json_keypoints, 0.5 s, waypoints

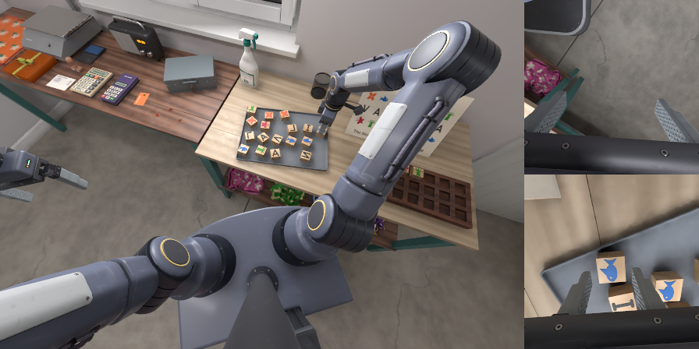R 461 -392 57, 0 0 -100, -77 64 0, 49. L 289 412 294, 0 0 -100, 0 100 0, 110. Base. Head -14 66. Camera 30 -15 709, 39 -10 -91, -25 -97 0
{"right": {"points": [461.5, -391.8, 176.6, 487.9, -414.0, 56.6, 435.1, -369.6, 56.6]}, "left": {"points": [289.2, 411.9, 414.4, 289.0, 476.7, 294.3, 289.0, 346.7, 294.5]}, "base": [0.0, 0.0, 0.000], "head": [-0.251, 1.150]}

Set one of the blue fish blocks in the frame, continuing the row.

{"right": {"points": [460.8, -392.6, 151.1, 480.1, -408.9, 31.1, 441.0, -376.1, 31.2]}, "left": {"points": [289.1, 412.0, 414.3, 289.1, 476.7, 294.2, 289.1, 346.7, 294.5]}}
